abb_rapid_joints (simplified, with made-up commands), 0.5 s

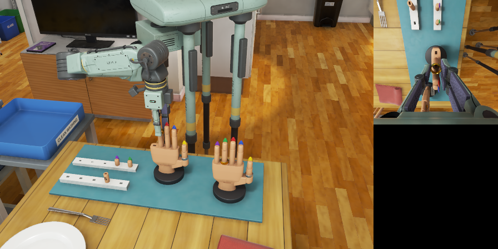R joints -15 109 -69 106 115 -104 -13, 357 412 1013, 0 0 -100, -64 -77 0, 23. Torso joints 606. Base. Camera 683 1257 1622, -37 -74 -55, -88 47 -3
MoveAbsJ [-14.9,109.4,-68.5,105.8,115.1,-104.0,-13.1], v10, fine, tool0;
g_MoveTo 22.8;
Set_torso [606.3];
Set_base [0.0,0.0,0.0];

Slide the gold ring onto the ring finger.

MoveAbsJ [-14.7,109.0,-68.8,106.3,114.7,-103.8,-13.0], v10, fine, tool0;
g_MoveTo 0.2;
Set_base [-0.1,0.1,0.0];
